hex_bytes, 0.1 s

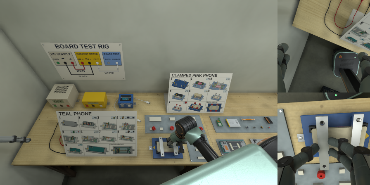R 210 764 265, 0 100 -1, -100 0 0, 15, tips 0 -17 145, 12 15 146, -12 15 146. L -523 524 173, -6 98 17, 94 0 34, 126, tips 0 75 145, 12 -74 147, -12 -74 147. Base. Head -20 49. Camera 833, 0 76 65, 100 0 0

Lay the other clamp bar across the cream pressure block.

7FC7FB807800800800FF2800800800800800800800800800800800800800800800000800800800800800800800800800800800800800800
